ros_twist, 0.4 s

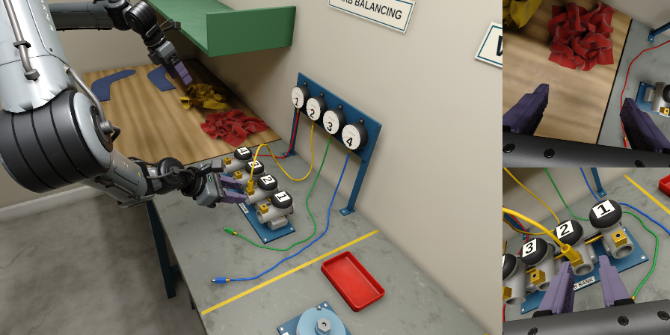R 370 -297 939, 84 -3 -54, -18 -96 -22, 34. L 383 165 1069, 44 -11 -89, 12 -98 18, 94. Base. Camera 92 -834 1506, 39 67 -63, 88 -47 4

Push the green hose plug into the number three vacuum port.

right_twist: {linear: {x: -0.031, y: -0.031, z: -0.008}, angular: {x: 0.27, y: 0.57, z: -0.32}}
right_gripper: {position: 0.034}
left_twist: {linear: {x: 0.000, y: 0.000, z: 0.000}, angular: {x: 0.00, y: 0.00, z: 0.00}}
left_gripper: {position: 0.094}
cmd_vel: {linear: {x: 0.000, y: 0.000}, angular: {z: 0.000}}
